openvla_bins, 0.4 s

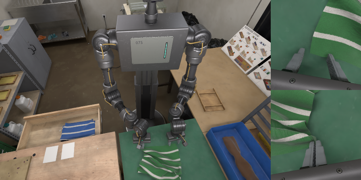R 44 383 977, 4 80 60, -100 4 2, 3. L 263 362 989, 7 74 67, -98 19 -11, 54. Base. Camera 1864, -4 -63 -77

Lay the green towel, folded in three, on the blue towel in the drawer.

128 128 128 128 128 128 13 128 131 132 128 128 128 125 128 128 128
